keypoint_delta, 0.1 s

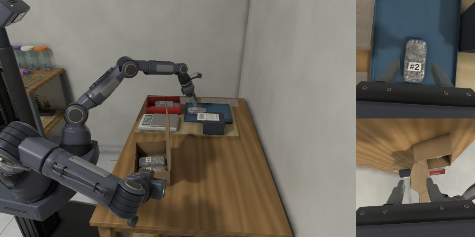R -73 569 627, 21 49 85, -97 -2 25, 45. L 104 654 1392, 42 91 -3, -9 0 -100, 65. Base. Camera 741, 0 48 88, 100 0 0

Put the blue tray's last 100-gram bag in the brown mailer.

R500500500 L502512499 B500500500
